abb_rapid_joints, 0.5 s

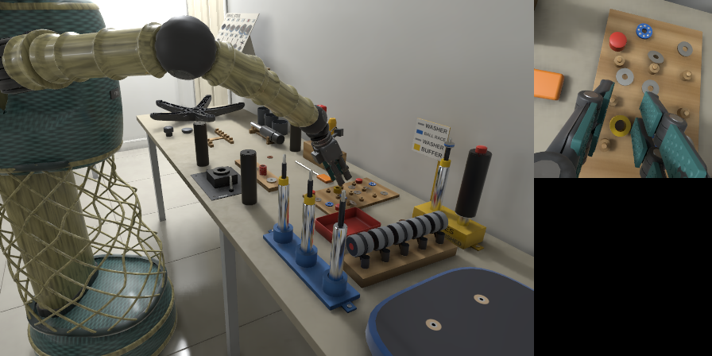R joints 99 24 56 85 79 37 45, 926 -27 68, 44 22 -87, 45 -89 0, 31. Torso joints 601. Base. Camera 755 -1142 561, -6 91 -42, 100 6 0
MoveAbsJ [99.2,24.1,55.7,85.4,78.6,36.5,45.0], vmax, fine, tool0;
g_MoveTo 30.8;
Set_torso [601.1];
Set_base [0.0,0.0,0.0];

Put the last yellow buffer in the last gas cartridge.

MoveAbsJ [97.6,23.8,55.1,84.2,77.1,35.1,45.5], vmax, fine, tool0;
